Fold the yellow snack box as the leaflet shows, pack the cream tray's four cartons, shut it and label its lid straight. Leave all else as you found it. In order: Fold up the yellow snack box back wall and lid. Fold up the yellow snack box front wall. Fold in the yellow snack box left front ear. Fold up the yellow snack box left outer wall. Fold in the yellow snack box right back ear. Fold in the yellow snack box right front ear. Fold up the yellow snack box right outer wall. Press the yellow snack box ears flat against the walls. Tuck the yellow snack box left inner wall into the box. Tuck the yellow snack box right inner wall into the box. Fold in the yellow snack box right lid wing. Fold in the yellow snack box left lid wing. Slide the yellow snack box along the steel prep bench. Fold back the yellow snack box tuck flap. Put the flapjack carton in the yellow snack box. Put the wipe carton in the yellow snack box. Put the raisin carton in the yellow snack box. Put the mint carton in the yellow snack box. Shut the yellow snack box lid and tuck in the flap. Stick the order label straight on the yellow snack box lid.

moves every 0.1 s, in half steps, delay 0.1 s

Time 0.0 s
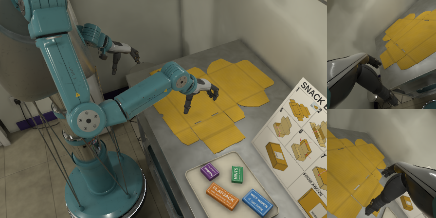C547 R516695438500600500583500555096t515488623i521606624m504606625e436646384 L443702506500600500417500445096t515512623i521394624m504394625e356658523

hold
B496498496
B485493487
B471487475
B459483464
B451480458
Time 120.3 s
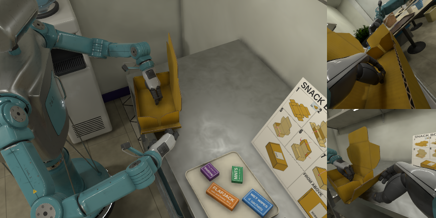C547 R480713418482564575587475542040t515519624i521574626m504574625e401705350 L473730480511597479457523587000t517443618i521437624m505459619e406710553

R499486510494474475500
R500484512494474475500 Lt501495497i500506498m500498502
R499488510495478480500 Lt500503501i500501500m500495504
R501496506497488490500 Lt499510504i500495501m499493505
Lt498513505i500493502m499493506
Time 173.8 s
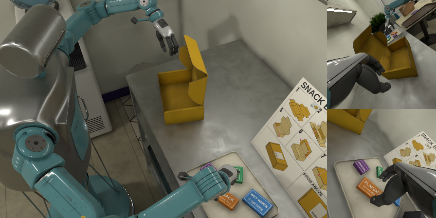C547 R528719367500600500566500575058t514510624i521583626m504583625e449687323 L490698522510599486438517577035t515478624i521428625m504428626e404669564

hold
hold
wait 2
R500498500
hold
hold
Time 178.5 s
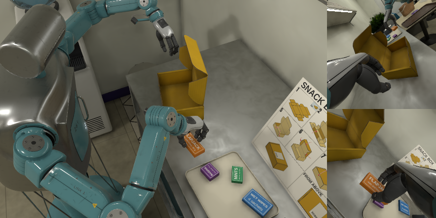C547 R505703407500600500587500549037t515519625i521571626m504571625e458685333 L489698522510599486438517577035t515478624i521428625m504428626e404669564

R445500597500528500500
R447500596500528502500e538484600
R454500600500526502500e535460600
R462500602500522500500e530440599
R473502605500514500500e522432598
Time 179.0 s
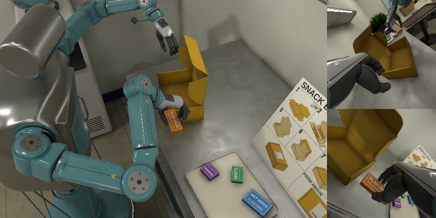C547 R491703433500600500597500525037t515519625i521571626m504571625e469681358 L489698522510599486438517577035t515478624i521428625m504428626e404669564

R483502607500510500500e512428599
R489500609502506500500e502426599
R491500608502506500500e492438600
R494500610e481448604
R496502610502504500500e471468605
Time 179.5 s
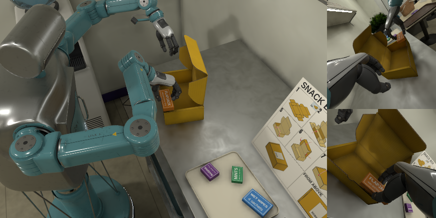C547 R486704461500600499599500515037t515519625i521571626m504571625e471663385 L489698522510599486438517577035t515478624i521428625m504428626e404669564

R501508605502504500500e464490602
R508518596e461508596
R528536571502502500500e468522571
R545554544t500515497e478540544
R548564525
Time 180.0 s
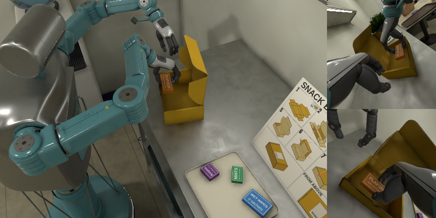C547 R488708486500600499599500511037t515519625i521571626m504571625e462661410 L489698522510599486438517577035t515478624i521428625m504428626e404669564

R541562516
R527554508
R515550504
R508546501
R506542501
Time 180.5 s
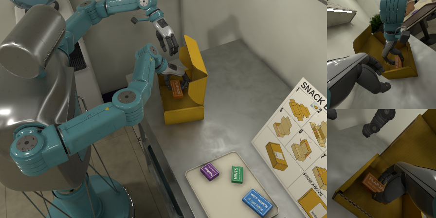C547 R496723490500600500599500511037t514519625i521571626m504572625e458670415 L489698522510599486438517577035t515478624i521428625m504428626e404669564

R504526501
hold
hold
hold
Rt501508499i500495499m500498500
R502506500t501500500i500500501m500500501
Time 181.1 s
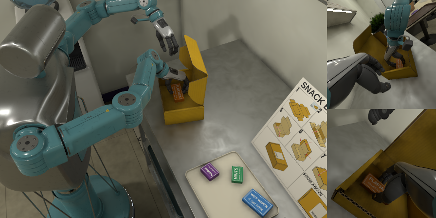C547 R497727491500600500599500511037t514519625i521570626m504571625e457673416 L489698522510599486438517577035t515478624i521428625m504428626e404669564

R502504500t500499500i500501500m500501500
R500498500t500499500i500502500m500502500
R496468499t500499500i500502499m500503499
R492438497t500498500i500503500m500503500
R481422493t500493500i500510500m500508500e512454486
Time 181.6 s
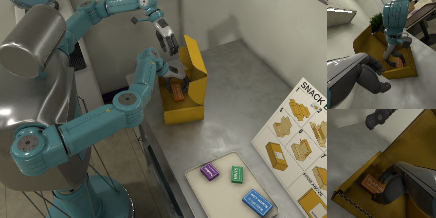C547 R497723491500600500599500512042t514516625i521573626m504574625e458672415 L490698522510599486438517577035t515478624i521428625m504428626e404669564

R468422486t501488500i500515500m500513500e515452480
R451428471t501491500m500512500
R443438452m500508500e527456448
R461458423500498500500e535456422
R486480399498496502500e538472402
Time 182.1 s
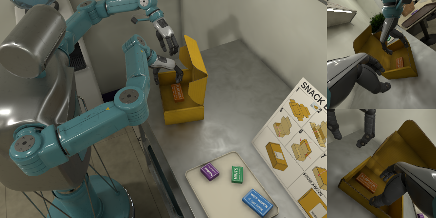C547 R486705483501600501599499512067t515506625i521588626m504588625e463661407 L489698522510598486438517577035t515478624i521428625m504428626e404669564

R502496389498496502500e535492394
R506500386498496502500e528500387
R506502386e520502384
R508500386498496502500e510500383
R514500387498494502500e499502383
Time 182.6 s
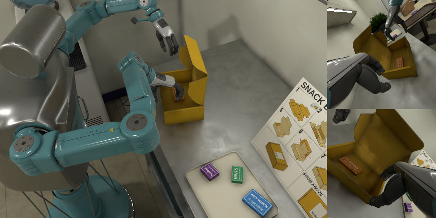C547 R486704454501600501599499515068t515505625i521588626m504588625e471658380 L489698522510599486438517577035t515478624i521428625m504428626e404669564

R525500391498492502500e491504380
R540500397498488502500e482516387
R555500403498484500500e474522391
R568500409500480500500
R572500413500480500500
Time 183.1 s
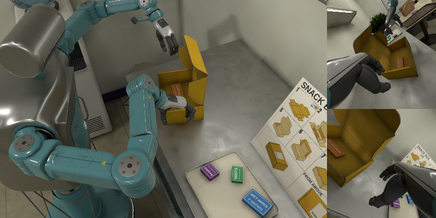C547 R496703427500600500596500526068t515505625i521588626m504588625e468660349 L489698522510599486438517577035t515478624i521428625m504428626e404669564

R575498415500480500500
R573498415500478500500
R573498415500478500500
R575498415500478500500
R575498417500478500500
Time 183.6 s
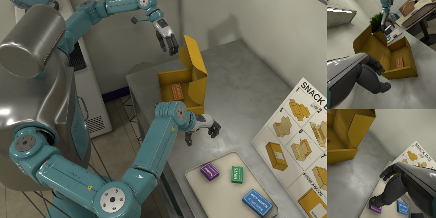C547 R516703404500600500590500545068t515505625i521588626m504588625e459664330 L489698522510599486438517577035t515478624i521428625m504428626e404669564

R575500417500478498500e487500482
R573500415500480498500
R573502417498480498500
R570512421498482498500
R566522426500484498500
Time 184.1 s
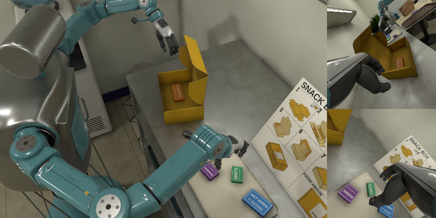C547 R535703382500600500579500561068t515505625i521588626m504588625e457665327 L489698522510599486438517577035t515478624i521428625m504428626e404669564

R559538431500490500500
R552552440498494500500
R545560447
R540560454
R524540472500500498500
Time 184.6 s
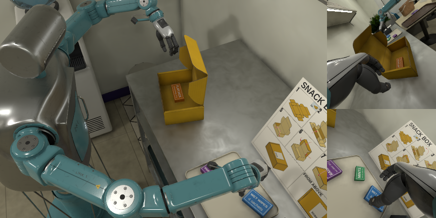C547 R549715366499600500575500566068t515505625i521588626m504588625e463670336 L489698522510599486438517577035t515478624i521428625m504428626e404669564

R511516490
hold
hold
hold
R496516499
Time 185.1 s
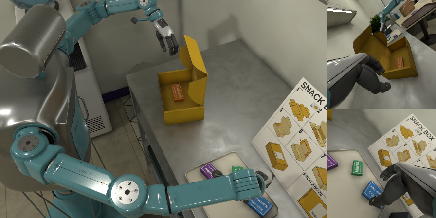C547 R552719364500600500575500566068t515505625i521588626m504588625e465672341 L489698522510599486438517577035t515478624i521428625m504428626e404669564

R493532497
R493538497
R498532498
R500526500
R500522500
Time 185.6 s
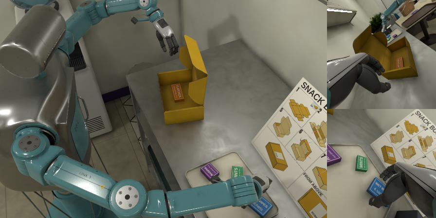C547 R551726363500600500575500566068t515505625i521588626m504588625e464675339 L489698522510599486438517577035t515478624i521428625m504428626e404669564

R500514500
hold
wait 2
Rt500504500i500496500m500495500
hold
Ri500495500m500495500
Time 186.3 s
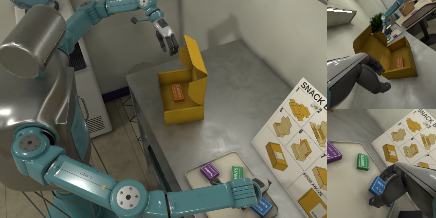C547 R551728364500600500575500566066t515506625i521587626m504587625e464677340 L489698522510599486438517577035t515478624i521428625m504428626e404669564

Rt500503500i500495500m500495500
Rt500503500i500495500m500495500
Rt500504500i500495500m500495500
Ri500495500m500495500
Rt500504500i500495500m500495500
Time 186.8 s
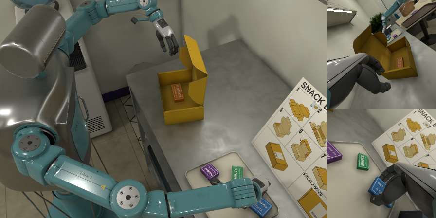C547 R551728364500600500575500566053t515511625i521579626m504579625e464677340 L489698522510599486438517577035t515478624i521428625m504428626e404669564

Rt500504500i500495500m500495500
Rt500501500i500499500m500499500
Rt500507499i500497499m500499499
Rt501512499i500494499m500498499
Rt501514499i500492499m500496499
Rt501514498i500490499m500494499
Rm500493499
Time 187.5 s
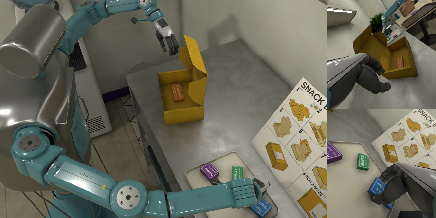C547 R551728364500600500575500566047t515514625i521576625m504576625e464677340 L489698522510599486438517577035t515478624i521428625m504428626e404669564

hold
Rt500514498
R500496500
R498474500
R495446505e495470482
R482422519e487458467
